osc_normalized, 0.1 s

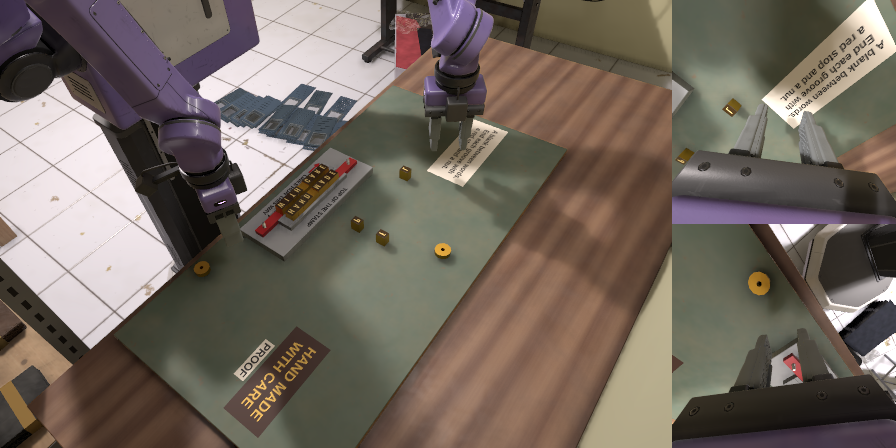R 359 -163 69, 0 1 -100, -91 43 0, 33. L 539 211 79, 0 0 -100, 79 61 0, 40. Camera 871 -423 687, -46 46 -76, 76 64 -8

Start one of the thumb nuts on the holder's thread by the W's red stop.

[-0.008, -0.062, -0.028, 0.001, -0.001, -0.041, 0.29, 0.000, 0.000, 0.000, 0.000, 0.000, 0.000, 0.15]
